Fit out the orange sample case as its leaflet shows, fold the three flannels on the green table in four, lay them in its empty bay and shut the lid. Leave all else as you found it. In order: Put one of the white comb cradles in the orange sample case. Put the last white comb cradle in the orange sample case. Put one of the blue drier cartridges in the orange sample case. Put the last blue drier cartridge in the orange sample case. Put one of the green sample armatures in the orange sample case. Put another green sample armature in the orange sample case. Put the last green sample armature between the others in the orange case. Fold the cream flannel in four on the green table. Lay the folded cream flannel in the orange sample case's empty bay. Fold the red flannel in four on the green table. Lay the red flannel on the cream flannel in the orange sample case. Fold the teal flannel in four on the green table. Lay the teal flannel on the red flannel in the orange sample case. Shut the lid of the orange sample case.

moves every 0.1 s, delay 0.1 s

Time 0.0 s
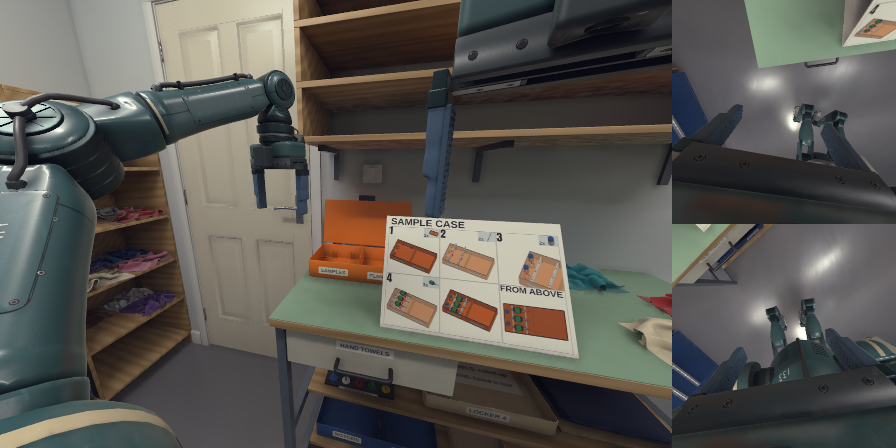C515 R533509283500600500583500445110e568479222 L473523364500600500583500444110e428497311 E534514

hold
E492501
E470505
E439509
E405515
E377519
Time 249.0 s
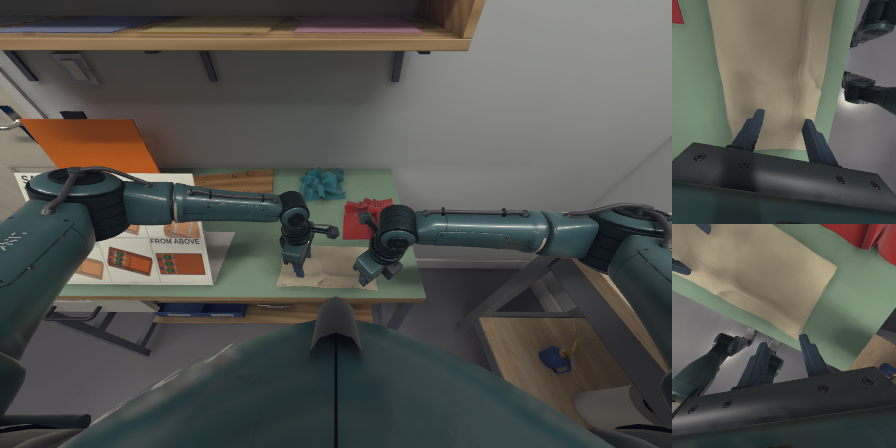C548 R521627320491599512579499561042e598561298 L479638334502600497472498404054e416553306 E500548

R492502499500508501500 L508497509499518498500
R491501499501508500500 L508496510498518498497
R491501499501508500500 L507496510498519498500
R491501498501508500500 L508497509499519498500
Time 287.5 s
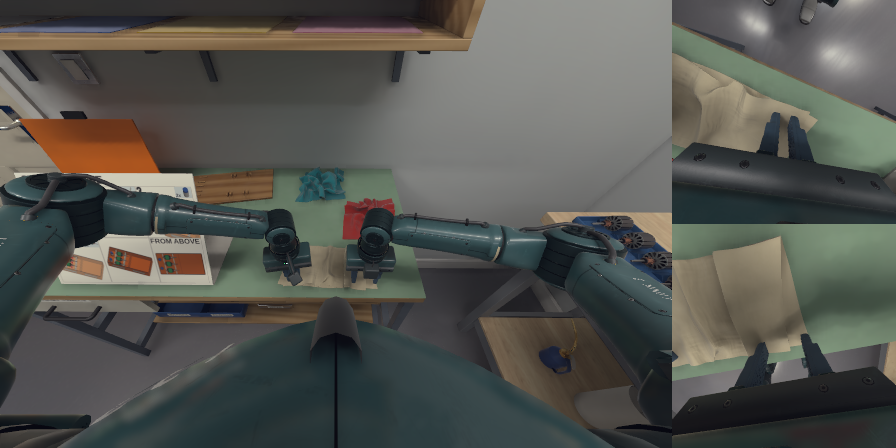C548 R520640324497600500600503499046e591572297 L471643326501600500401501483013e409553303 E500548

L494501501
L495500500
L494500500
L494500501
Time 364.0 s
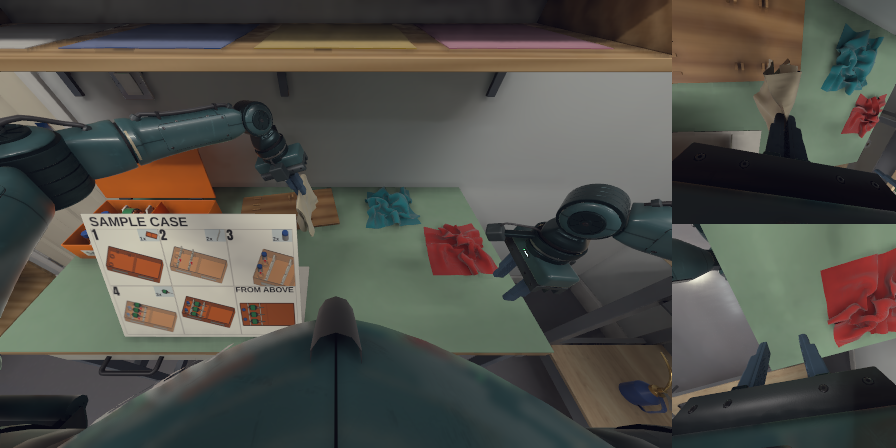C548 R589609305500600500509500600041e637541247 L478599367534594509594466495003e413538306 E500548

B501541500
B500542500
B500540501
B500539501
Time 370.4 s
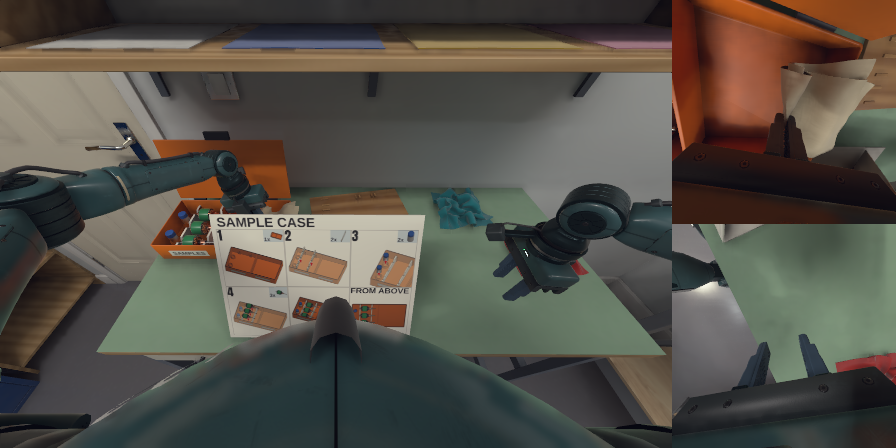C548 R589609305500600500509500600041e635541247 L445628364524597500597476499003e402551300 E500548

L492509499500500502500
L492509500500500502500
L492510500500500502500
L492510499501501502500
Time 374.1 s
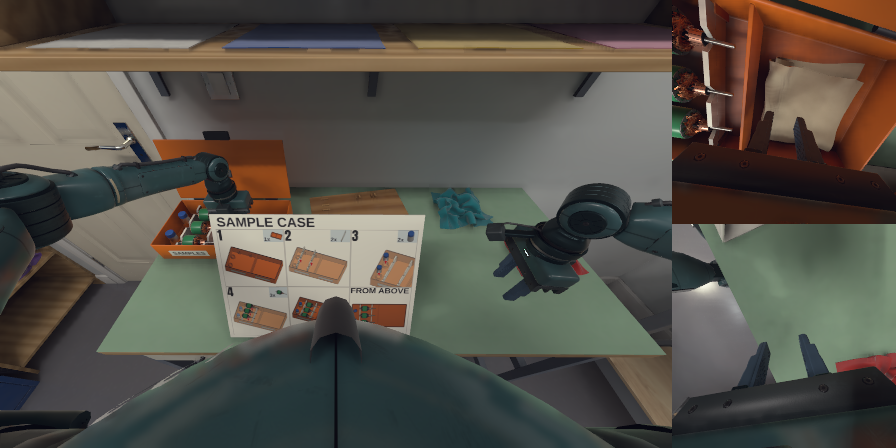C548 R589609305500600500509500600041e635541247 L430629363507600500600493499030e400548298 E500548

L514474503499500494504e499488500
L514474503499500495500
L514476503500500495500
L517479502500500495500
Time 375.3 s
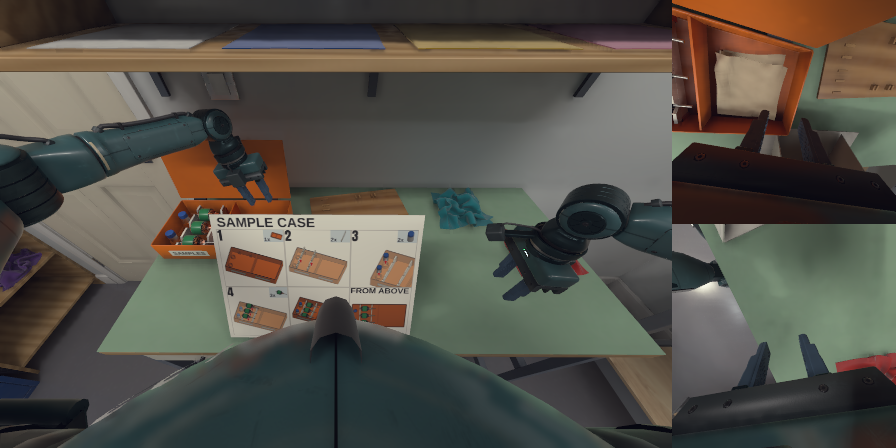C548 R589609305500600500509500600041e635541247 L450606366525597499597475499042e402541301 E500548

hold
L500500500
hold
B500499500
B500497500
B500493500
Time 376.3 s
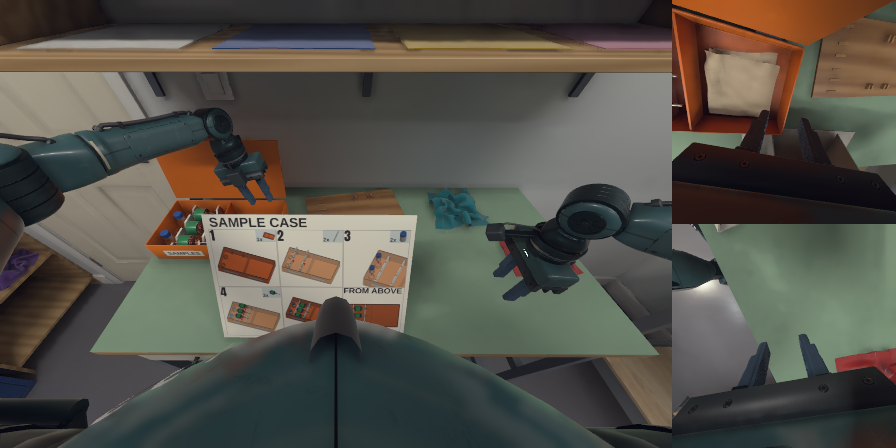C548 R589609305500600500509500600041e634541247 L450606366525597499597475499042e401541301 E500548

B500479499
B500477499
B500474500
B500473500
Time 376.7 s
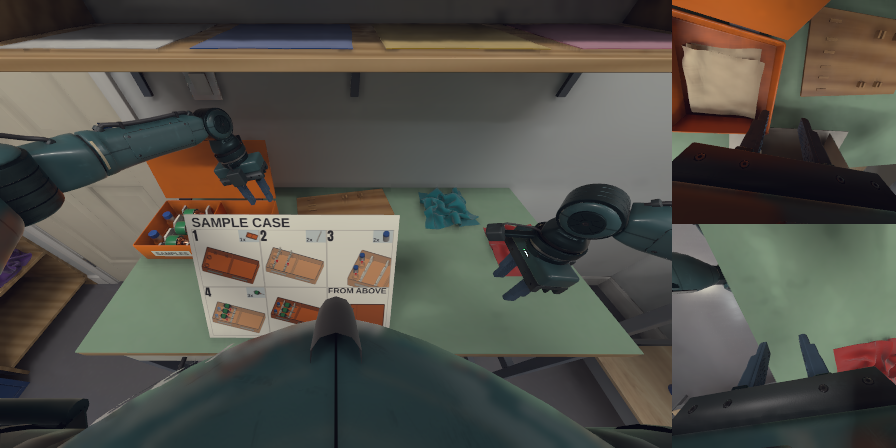C548 R589609305500600500509500600041e633541247 L450606366525597499597475499042e401541301 E500548

B499471500
B499469499
B500466499
B500465499
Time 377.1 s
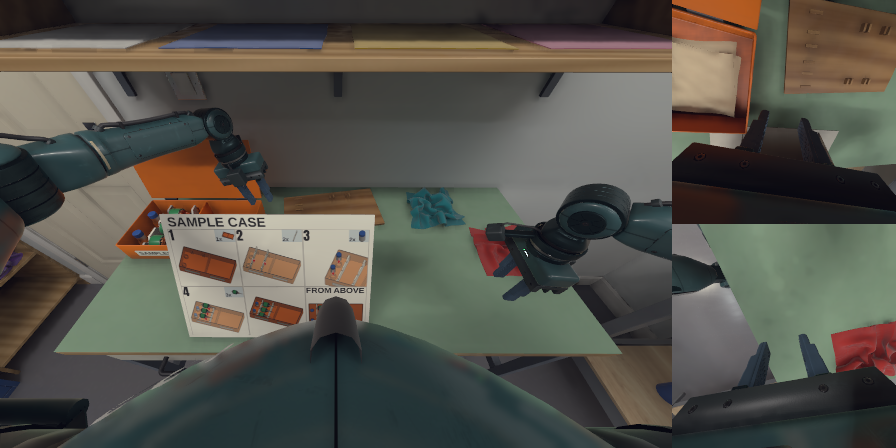C548 R589609305500600500509500600041e635541247 L450606366525597499597475499042e402541301 E500548

B500464500
B500462500
B500461500
B500459499
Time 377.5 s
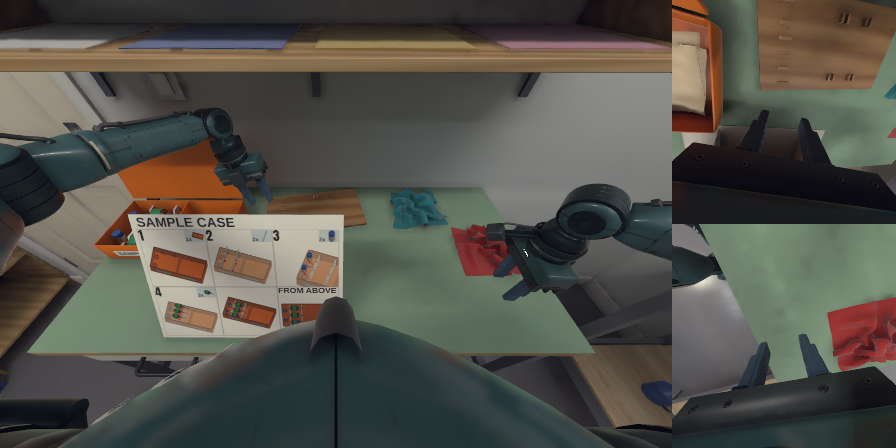C548 R589609305500600500509500600041e635541247 L450606366525597499597475499042e402541301 E500548

B499460499
B499459499
B500458500
B500458500
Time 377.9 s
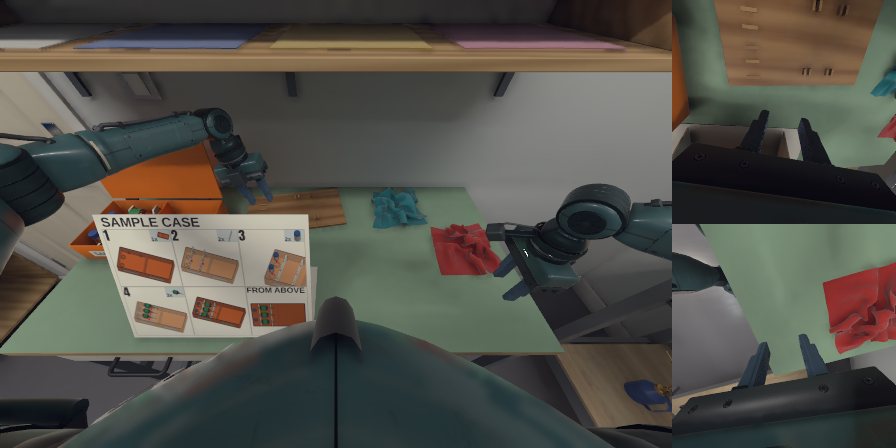C548 R589609305500600500509500600041e633541247 L450606366525597499597475499042e400541301 E500548

B500458499
B500459499
B500459499
B499460500
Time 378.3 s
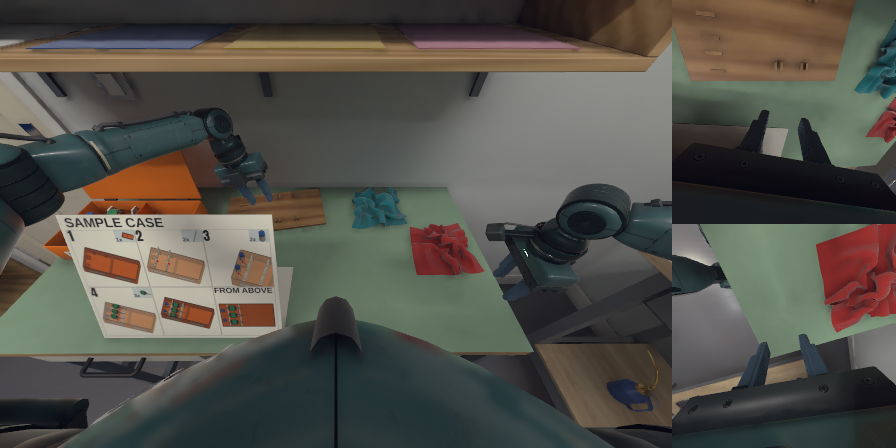C548 R589609305500600500509500600041e635541247 L450606366525597499597475499042e402541301 E500548

B499460500
B500461500
B500462499
B500464499
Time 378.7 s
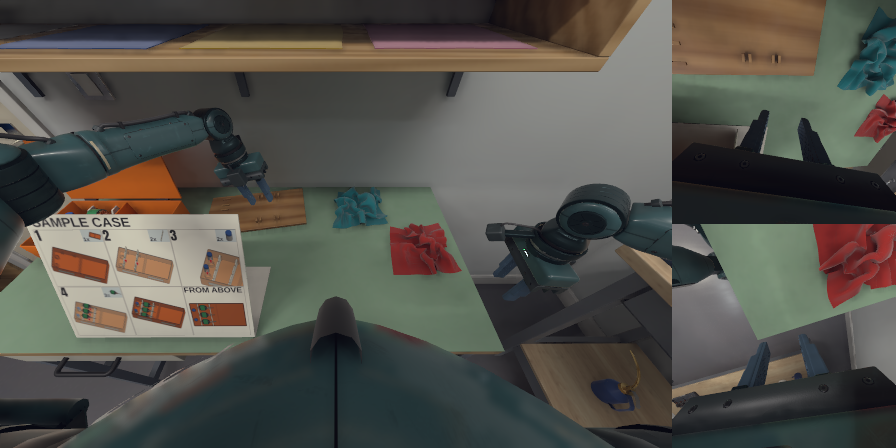C548 R589610305500600500509500600041e635541247 L450606366525597499597475499042e402541301 E500548

B500466499
B500468500
B500470500
B500472500
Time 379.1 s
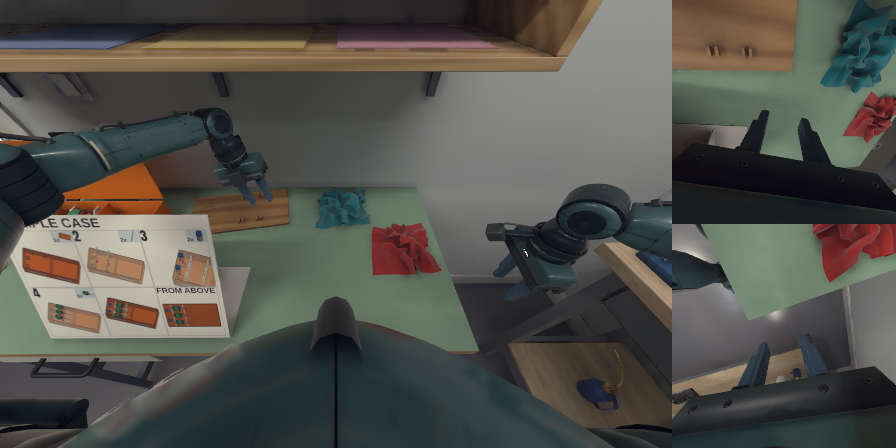C548 R589609305500600500509500600041e635541247 L450606366525597499597475499042e402541301 E500548

B500474499
B499476499
B499478500
B500481500
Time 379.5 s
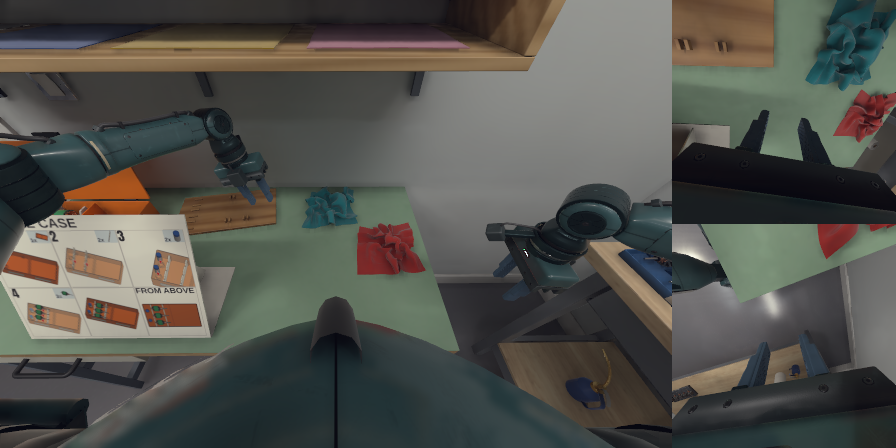C548 R589609305500600500509500600041e635541247 L450606366525597499597475499042e402541301 E500548

B500484500
B500487500
B500489500
B500492500
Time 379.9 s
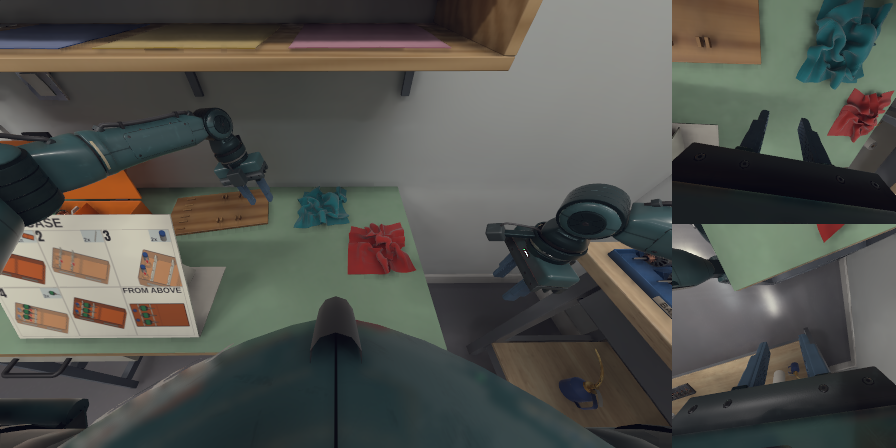C548 R589609305500600500509500600041e634541247 L450606366525597499597475499042e401541301 E500548

B500495500
hold
B495496500
B486489499
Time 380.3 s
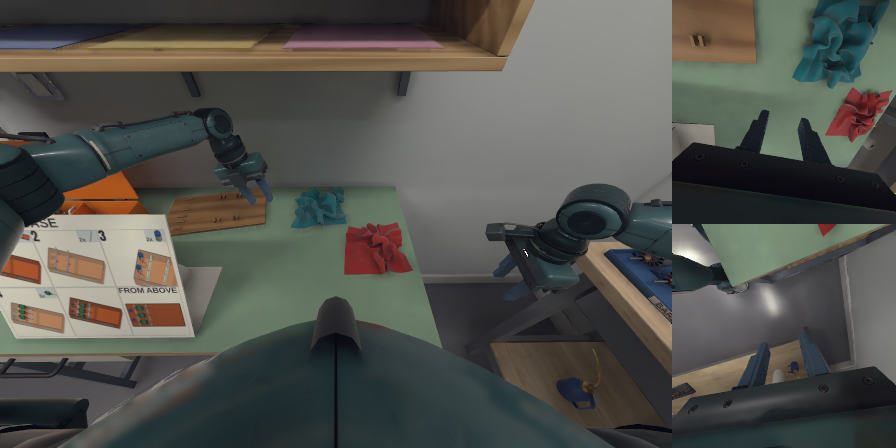C548 R589609305500600500509500600041e635541247 L450606366525597499597475499042e402541301 E500548

B475480499
B467474499
B461469499
B459467499
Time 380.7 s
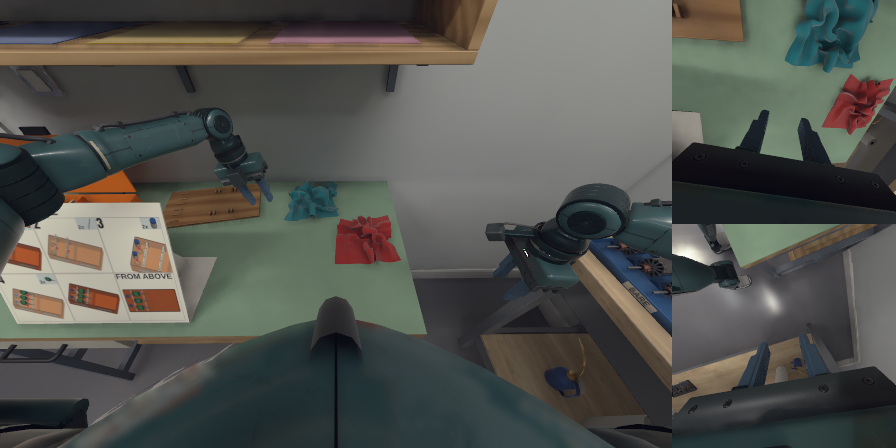C548 R589609305500600500509500600041e635541247 L450606366525597499597475499042e402541301 E500548

B460469499
B464472499
B471478499
B482486499
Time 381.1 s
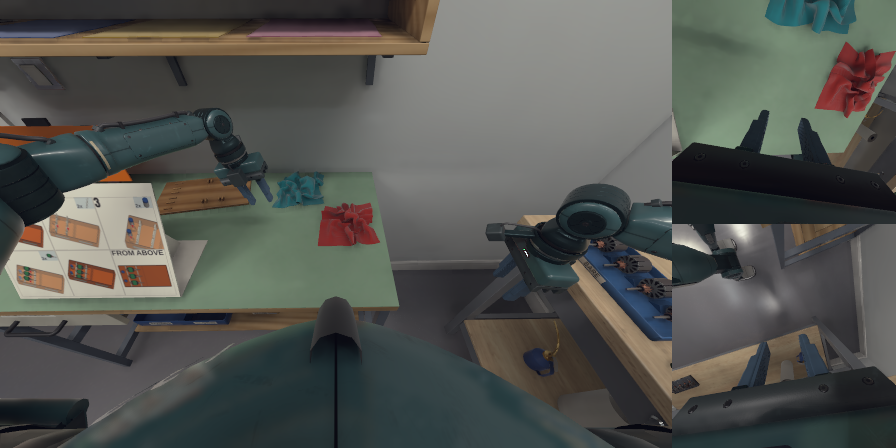C548 R589609305500600500509500600041e634541248 L450605366525597500597475499042e402541301 E500548

B492494500
hold
hold
hold
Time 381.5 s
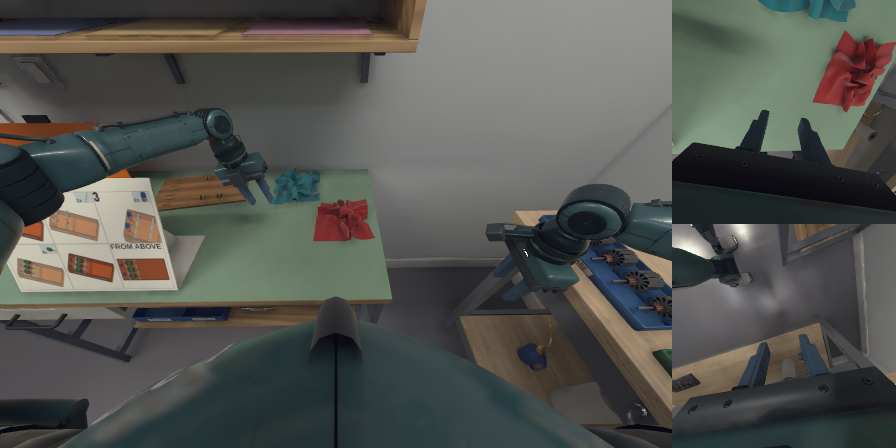C548 R589609305500600500509500600041e635541247 L450606366525597499597475499042e402541300 E500548

hold
hold
hold
R490502510500498500500 L506505500502507501500
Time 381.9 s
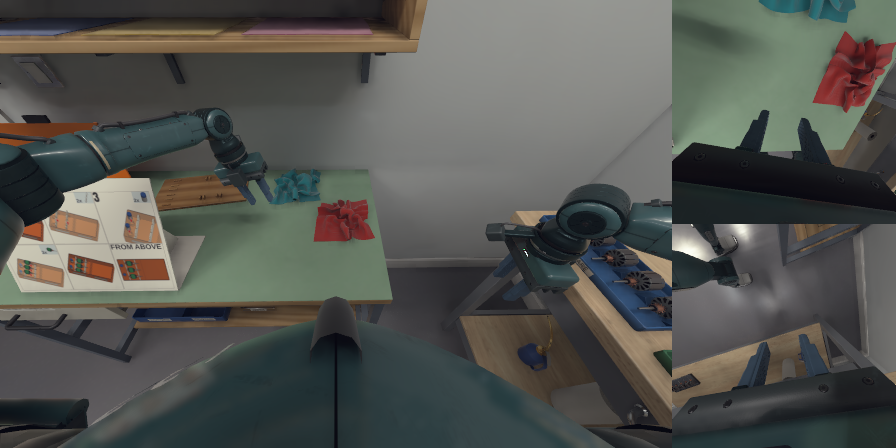C548 R589609305500600500509500600041e635541247 L450606366525597499597475499042e402541301 E500548

R480504520500497500500 L513510500503515503500
R475505526500496500500 L516514500504519504500
R475505527500496500500 L515514500504519504500
R475505525500495500500 L515513500504518503500
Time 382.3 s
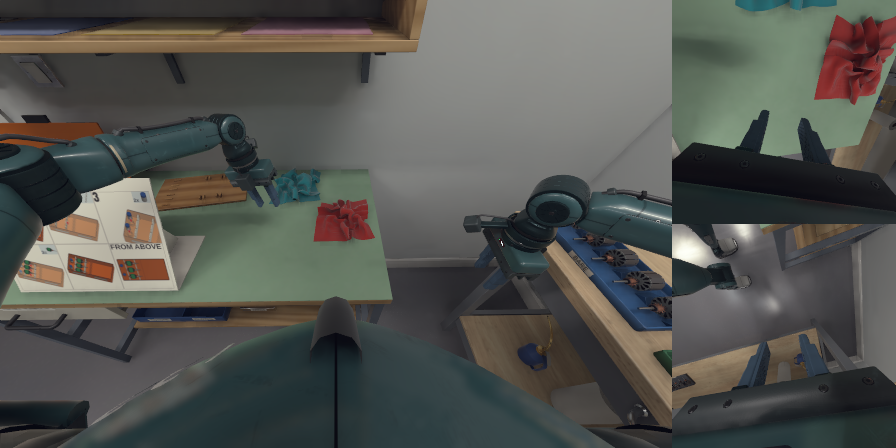C548 R580611314500600500504500600041e631545261 L455611366520598499595480475042e406543303 E500548

R475505525500495500500 L516512500504518503500
R475505526501496500500 L516513501505518504500
R476505525501496500500 L515512500505518504500
R475504525500496500500 L516512500504518503500
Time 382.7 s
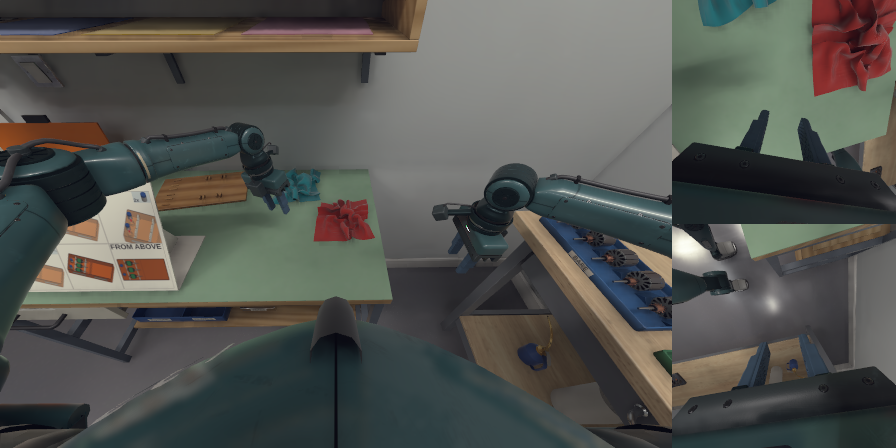C548 R571613323500600500498500600041e626548271 L461615366516599501587487453042e410545305 E500548

R475504525500495500500 L515512500504518503500e513502505
R475505526501496500500 L516513501504518503500e514502505
R476505525501496500500 L515513501505518504500e513503505
R475505525500496500500e476504526 L516513500504519504500
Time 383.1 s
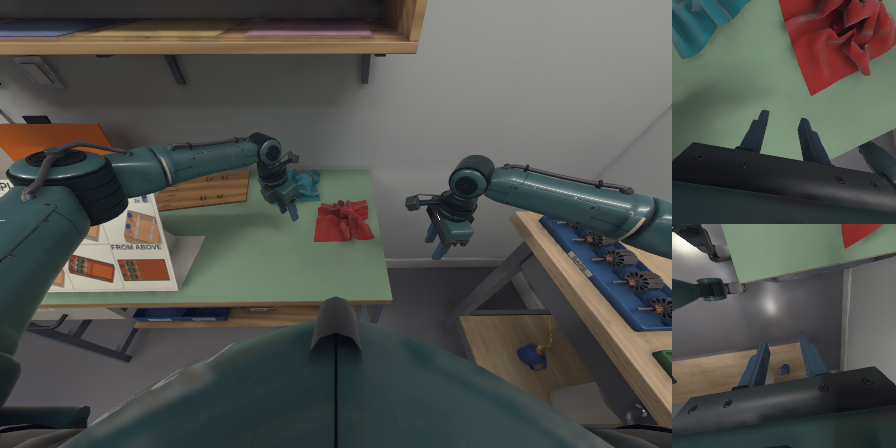C548 R559616335500600500491500600041e615552286 L468621366511599504571495429042e417547308 E500548

R475505526500495500500 L516512500504519503500
R475511526501496500500 L515512500502517503500
R475518526501497500500 L514515500500516503500
R476521526500497500500 L514514501499516503500
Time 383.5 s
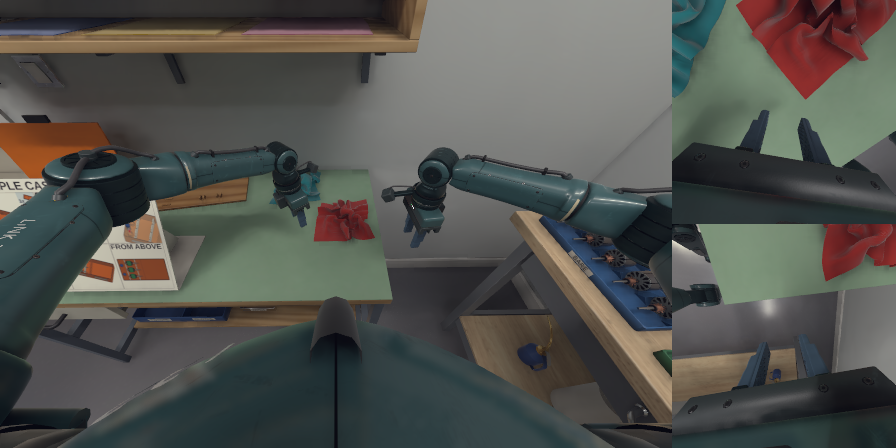C548 R549620346500600500486500599041e603555296 L475626366507600504550500414042e424549310 E500548

R476521527500496500500 L514514501499516502500
R475521527501496500500 L514513500499516502500
R475521527501497500500 L514513500499517503500
R475521527501497501500 L514514500499517503500
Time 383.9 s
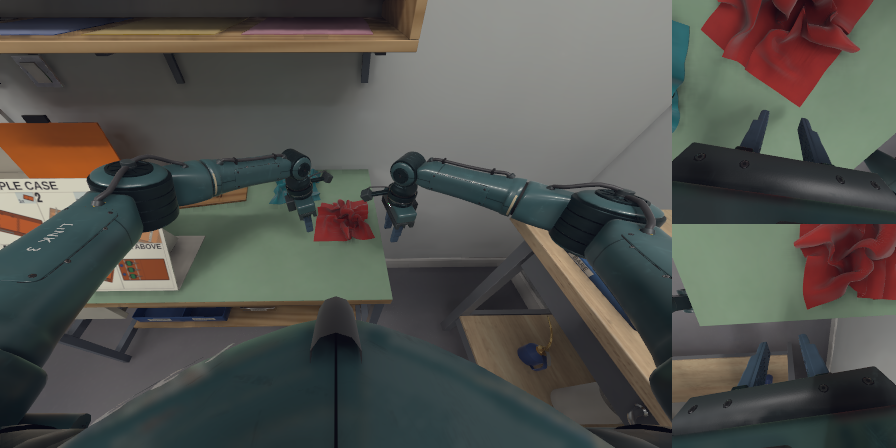C548 R539629357500600500480501598041e589559304 L481632367504600502528500404042e433553311 E500548

R475521528501497501500 L514514500499516503500
R475520528501497500500 L513513501499516503500
R476519526501497500500 L513513500499515502500
R485512516 L508508500500509501500
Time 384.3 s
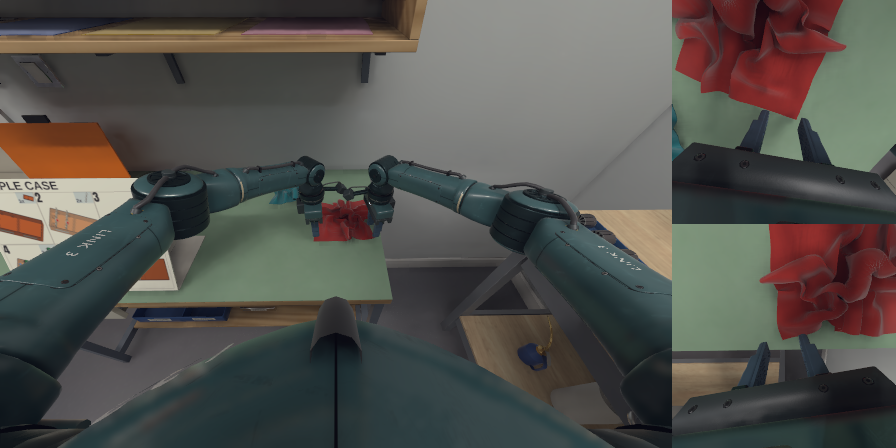C548 R528637368500600500476500597041e569563308 L486638367501600500505500400042e444558310 E500548

R495505506500499500500 L503503500500503501500
hold
L501500500500500500500
L500501500
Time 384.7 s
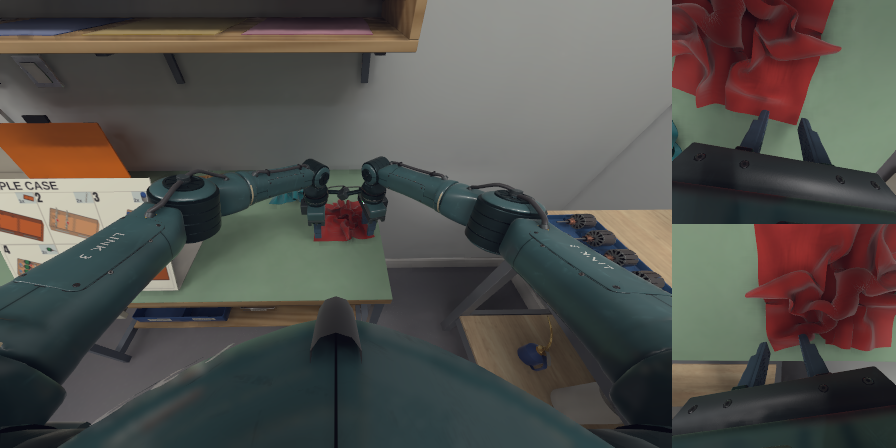C548 R527639370500600499475501597041e565564308 L487638367500600500502500400042e445558310 E500548

R500504502501497500500 L500504501500501500500
R501508503501493500500 L499508501500502500500
R501511503500492500500 L500510501500502500500
R502511503500492500500 L499510502500502500500
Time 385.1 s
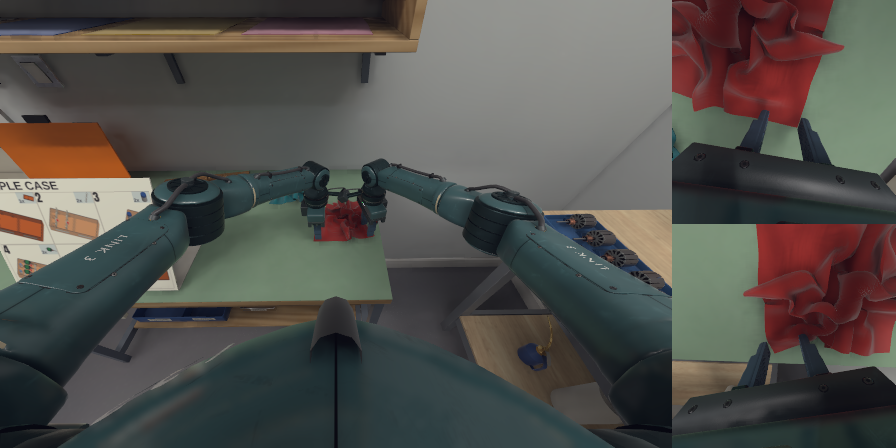C548 R527641371500600500468500595041e563565308 L487641367500600500500500400042e447560309 E500548

R501507502500495500500 L500507501
hold
hold
hold
hold
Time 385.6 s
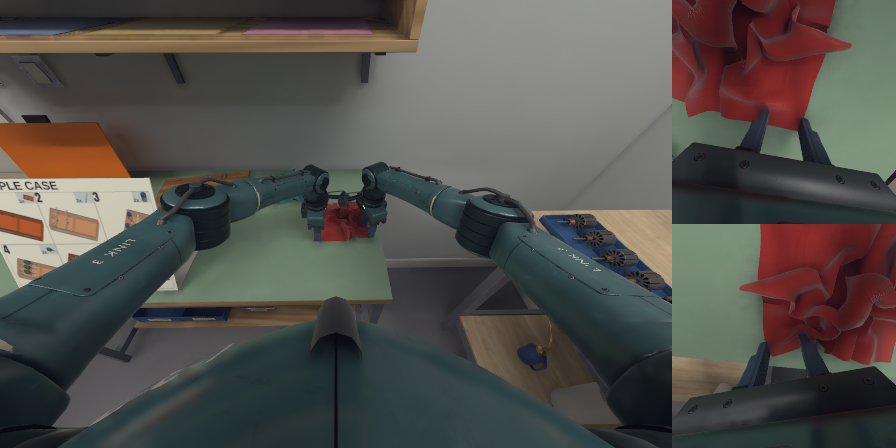C548 R528643371500600500464500593041e561566308 L487643368500600500499500400042e448561309 E500548

L500499501
R500500501
L500500501
hold
hold
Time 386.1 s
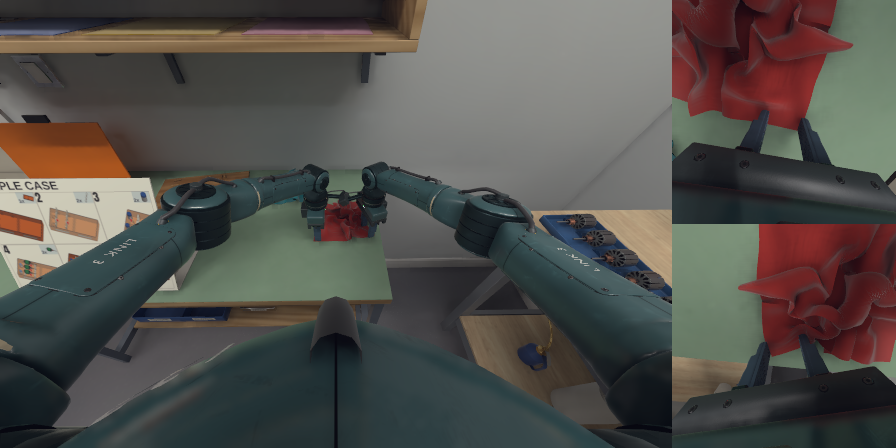C548 R528643371500600500464500593041e561566308 L487643368500600500499500400042e449561309 E500548

hold
R499502500 L500501500
R500503500 L500503500
R500504500 L500504500
R500504500 L500504500
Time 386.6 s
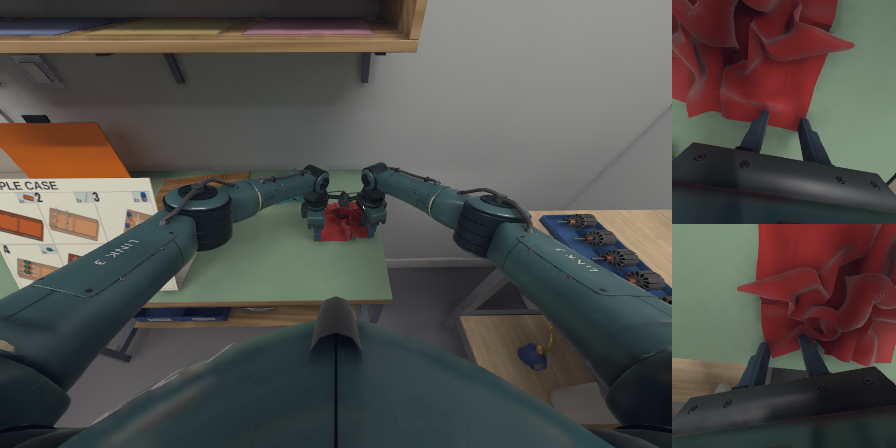C548 R528644371500600500464500593041e560566308 L487644368500600500499500400042e450562309 E500548

L500503500
hold
hold
R500502500500500500490 L500503500500500500490
R500502500499500500490 L500503500500500500490
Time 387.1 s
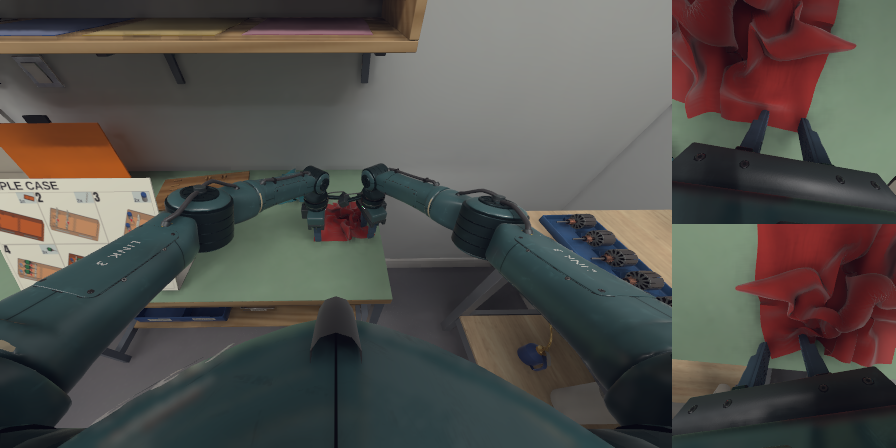C548 R528644372500600500464500593041e560566308 L487644368500600500499500400041e450562309 E500548

R500502500499500500490 L500502499499500500490
R500502500500500500496
hold
R501502499500500500497 L500503499500500500497
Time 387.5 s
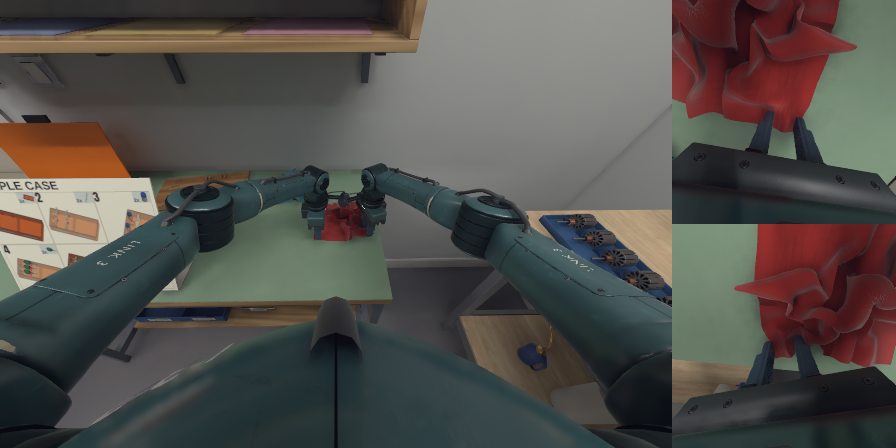C548 R527644372500600500464500593028e560566308 L487644368500600500499500400028e450562309 E500548

hold
hold
hold
R500502500499500500490 L499502499499500500490
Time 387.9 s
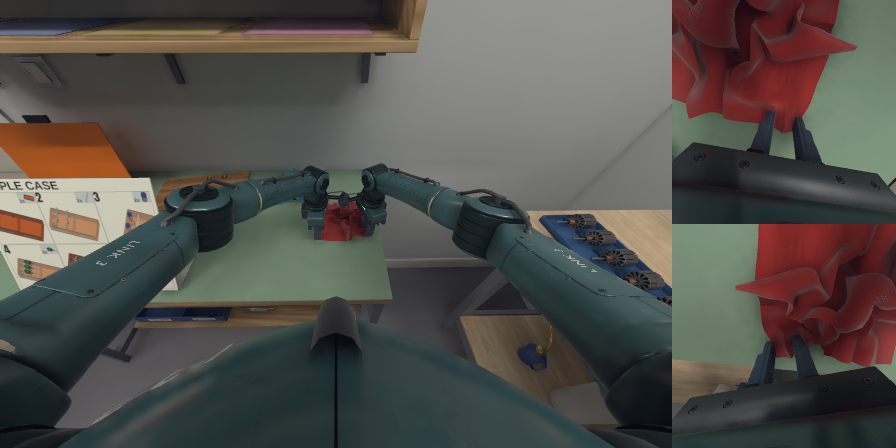C548 R528644372500600501464499593025e560566308 L487644369500600501499501400026e450562309 E500548

R500502500499500500490 L499502499499500500490
R500502500500500500496 L499503499499500500496
hold
L500502499
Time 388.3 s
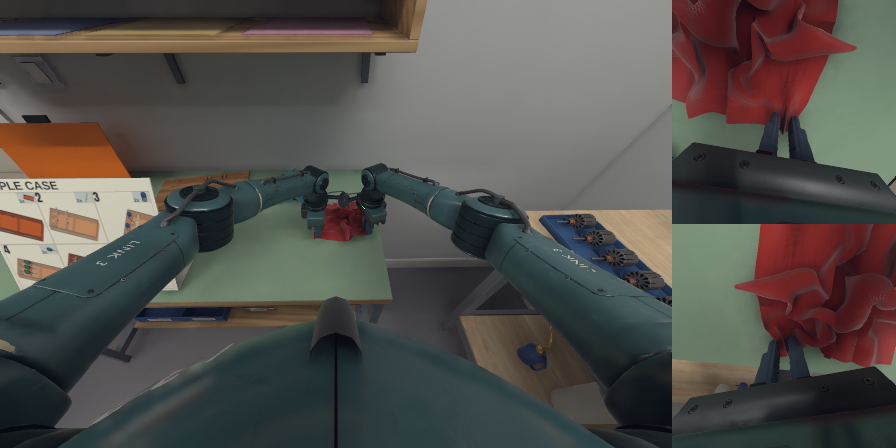C548 R527644372500600500464499593014e560566308 L487644369500600500499500400014e450562309 E500548

R501502499499500500497
R501502499499500500493 L500503499500500500493
R500502500500500500494 L500503499500500500493
hold
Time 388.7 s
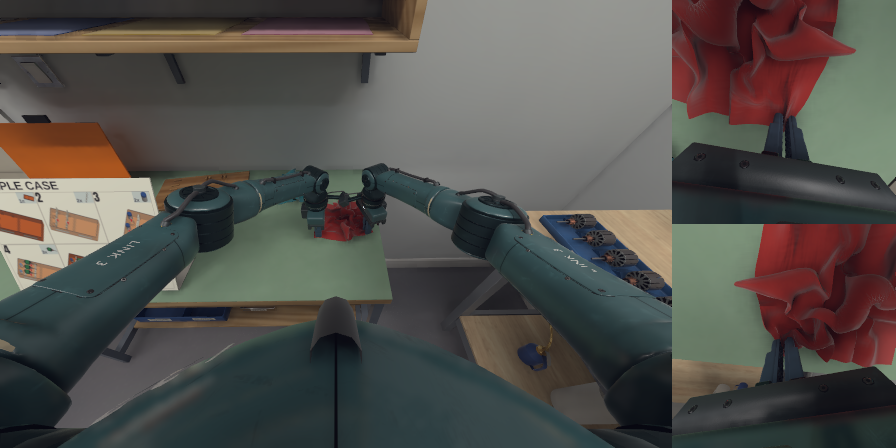C548 R528644372500600500463500593003e560566308 L487644368500600501499501400005e449562309 E500548

R500502499 L499502499499500501495
hold
hold
hold
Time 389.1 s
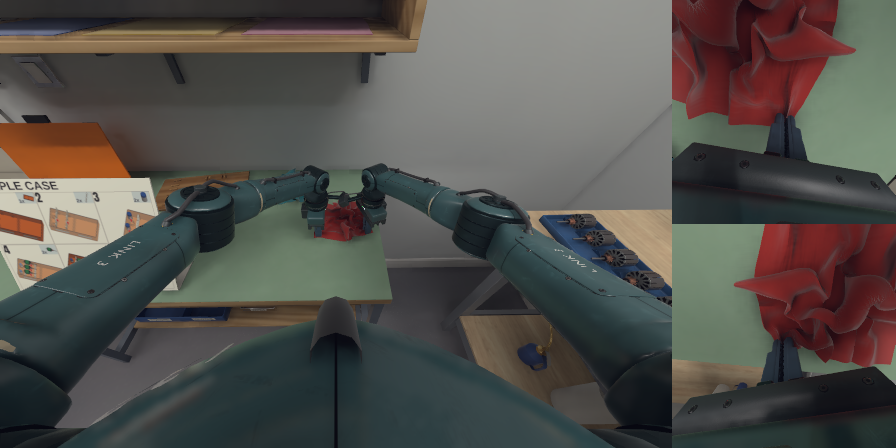C548 R528644372500600501463499593003e560566308 L487644368500600500499500400003e450562309 E500548

hold
L500503499500500500500
hold
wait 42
R501496497499502500500 L499497498
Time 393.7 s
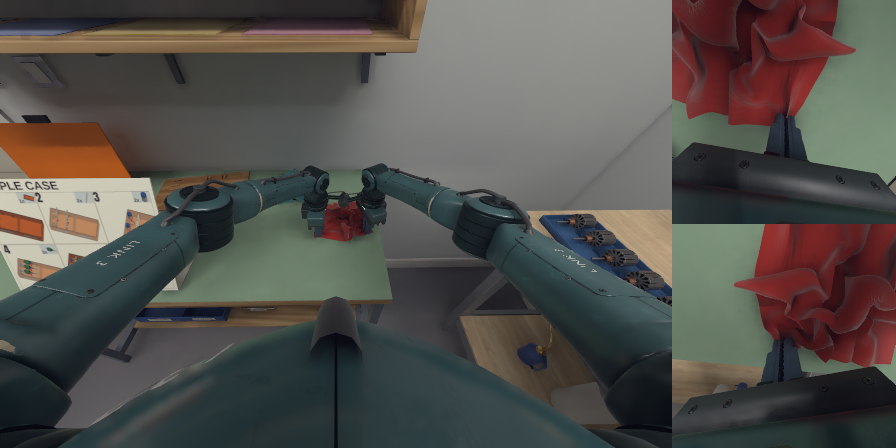C548 R528644372500600501463499593003e560566308 L487644368500600500499500400003e450562309 E500548

R501490495499503500500 L498491496
R500485494500504500500e516491502 L497486496e483487505
R500485494500504500500 L498484496500499500500
R501485494500504499500 L498485496
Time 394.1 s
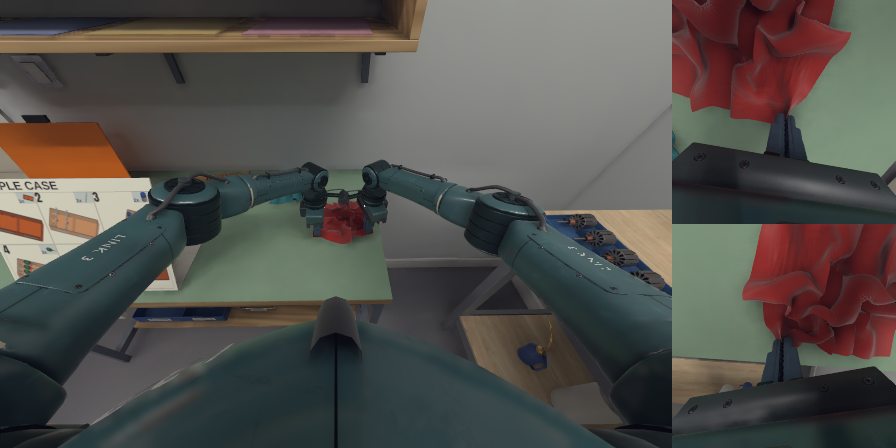C548 R528639369500600500468500595003e566564308 L486639366500600500500500400003e444558310 E500548

R500485493499504500500 L497486495500499500500
R499482487500505500500 L495483489
R500479480500505500500 L493479482
R500478476500505500500 L492477478
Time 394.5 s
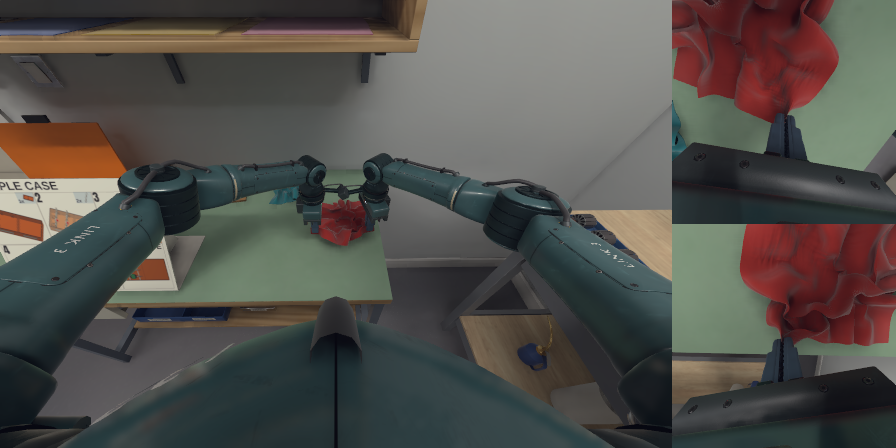C548 R527632364500600501475500597003e574561308 L484632362500600500500500400003e435553311 E500548

R500478475499505500500 L491477478
R500478475499506500500 L491477479500500500500e473481497
R500478476499506500500 L491477478e475481496
R500478476500505500500 L491478478e477483495
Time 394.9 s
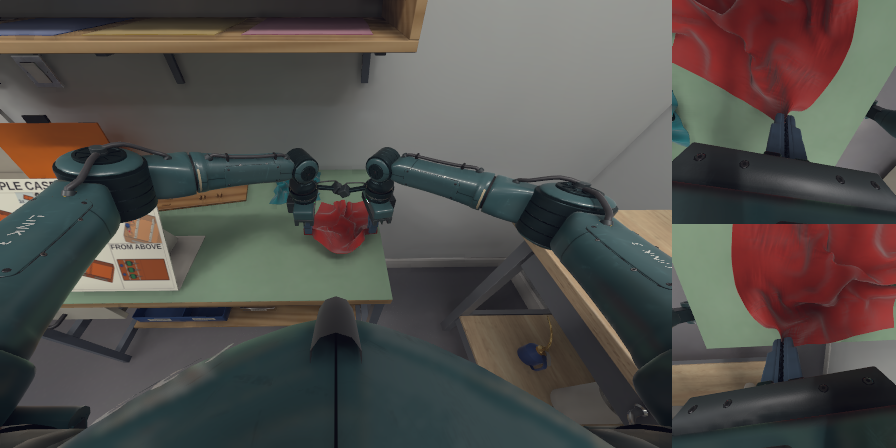C548 R527624355500600500482500598003e582559306 L481624353500600501501501400003e425547310 E500548

R499478476500505500500 L491478478e478485494
R499479476499504500500 L492479478e480485494
R499479475499504500500e513490497 L493479477
R500480475499504500500 L494480477
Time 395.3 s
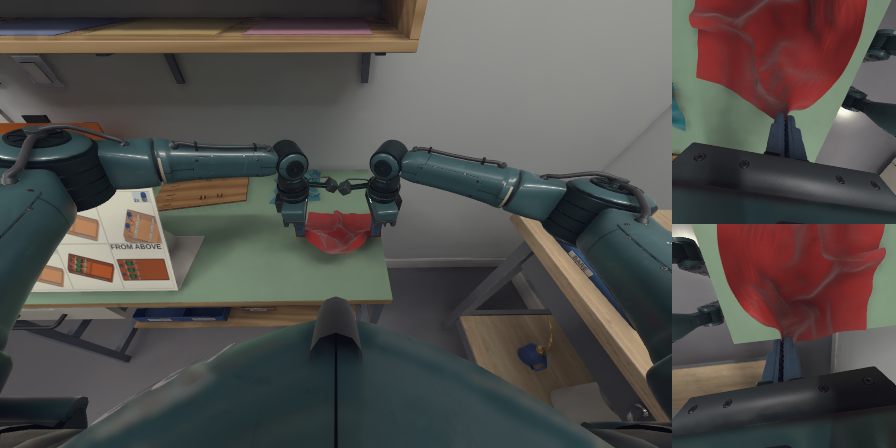C548 R527613344500600500489500599003e590554304 L477613342500600500501500400003e414538307 E500548

R500479475500503500500 L494478477500500500500
R499481474499503500500 L493480476
R499480475499503500500 L493480476
R499480475500503499500 L494480477
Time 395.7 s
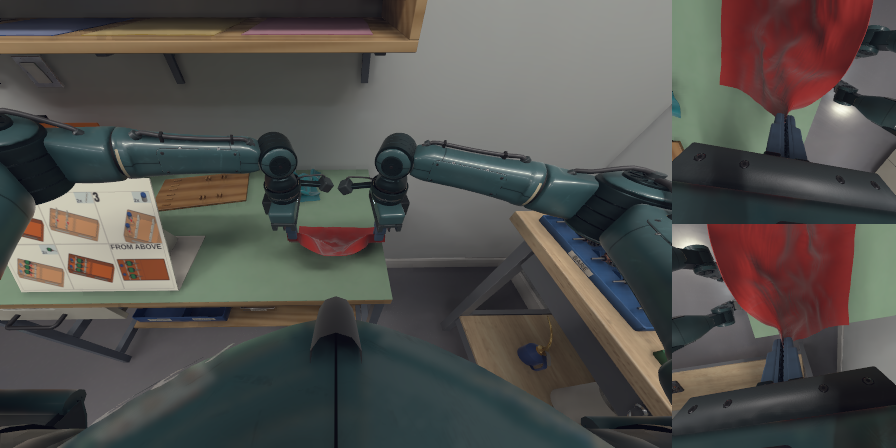C548 R526606335500600500493500600003e594552303 L474606334500600500500500400003e409535305 E500548

R499480475500503499500 L494480476
R499480475499504500500 L493480477
R499481476499504500500 L493481477500500500500
R500484477 L495483478
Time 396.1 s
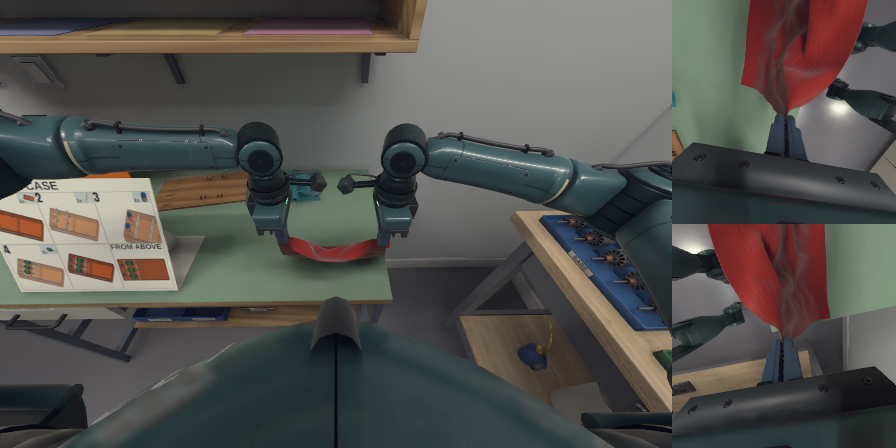C548 R526597323500600500499500600003e597548302 L471596323500600500501500400003e401530300 E500548

R500487479 L497486479
R500488480 L498488480
R500488480 L498489480
R500488480 L498488480
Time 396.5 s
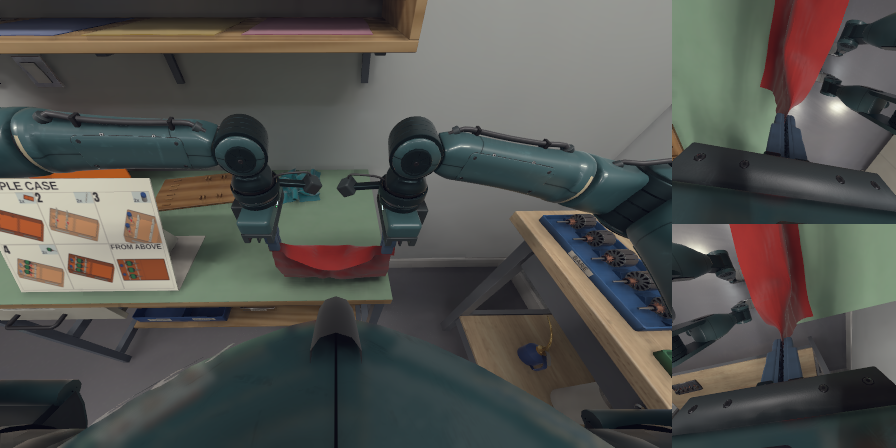C548 R526591314500600500500500600003e599546301 L470591314500600500500500400003e398527297 E500548

R500489480 L498488480e494491494
R500489480e501491500 L498488480e495490494
R500488480 L498489480
R499488479 L498488480
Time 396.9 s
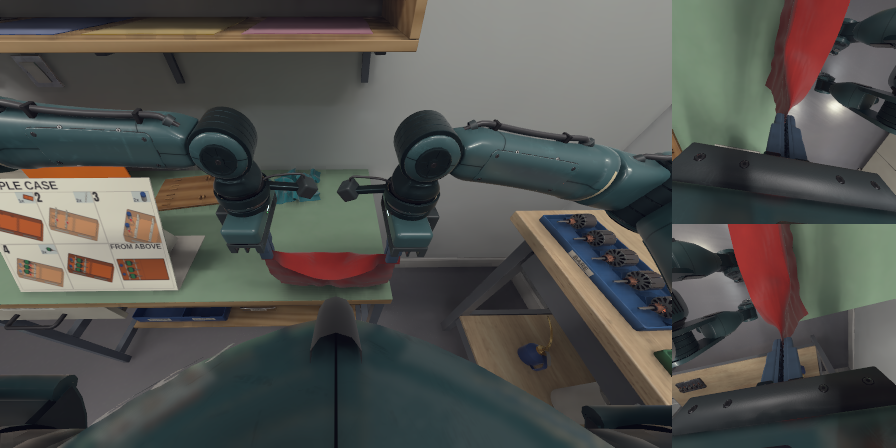C548 R526586306500600500500500600003e600543301 L469586305500600500501500400003e396523295 E500548

R499489481 L498489481
R500493488 L498493488
hold
L500500500
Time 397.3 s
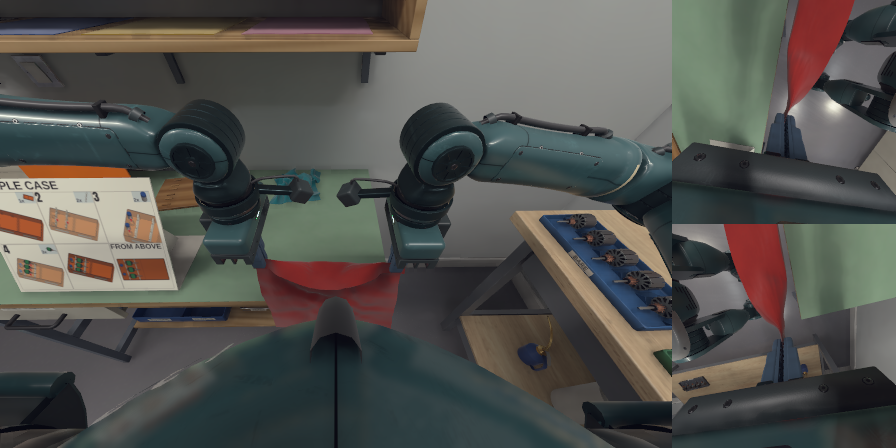C548 R526583300500600500499500600003e599541301 L469583300500600500500500400003e394522293 E500548

hold
hold
hold
hold
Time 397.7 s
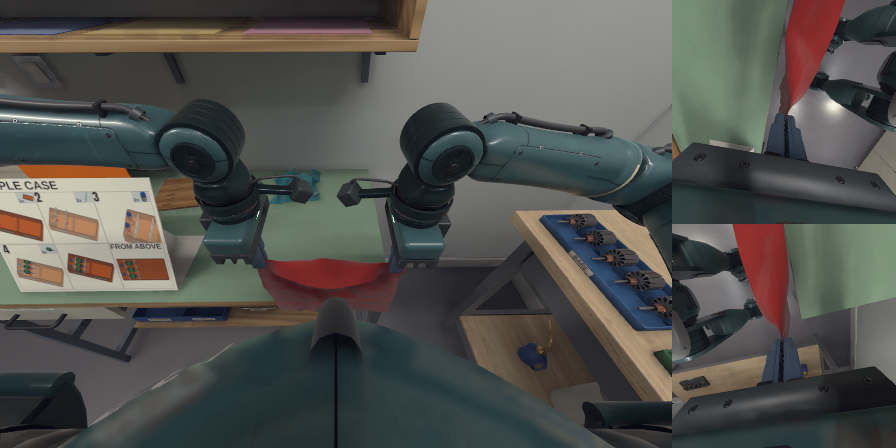C548 R526583301500600500500500600003e599541301 L469583300500600500500500400003e395522293 E500548

R499500499
hold
hold
hold
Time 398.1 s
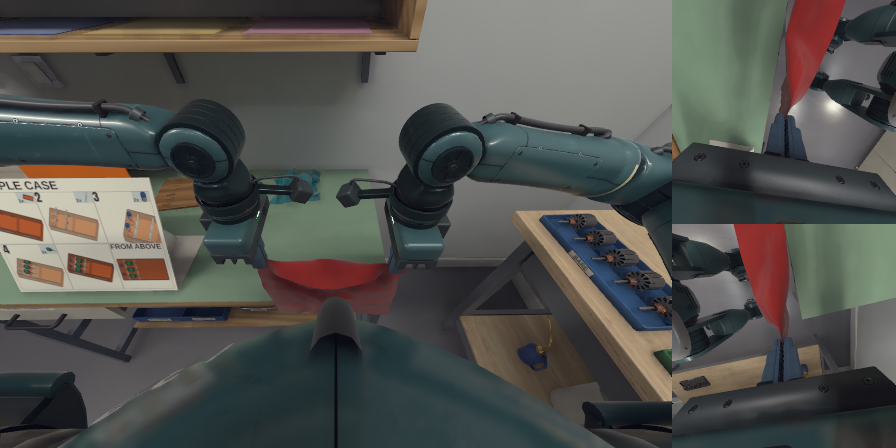C548 R525583300500600500500500600003e599541301 L469583300500600500500500400003e395522293 E500548

hold
hold
hold
hold
